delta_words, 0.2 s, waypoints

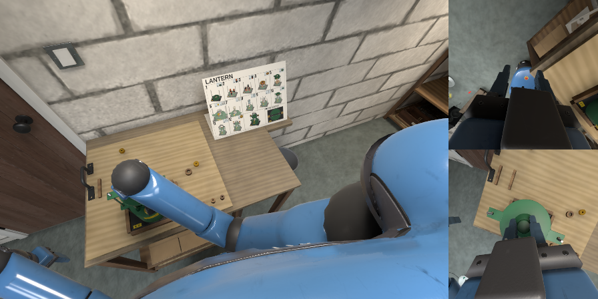R -286 578 260, -39 86 32, 64 0 77, 28. L -538 733 38, -8 100 3, 52 1 85, 54. Base. Camera 815, 0 83 56, 100 0 0

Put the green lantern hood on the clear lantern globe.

R right 0 tipaway 0 open 14 L right 0 close 22 B500500500
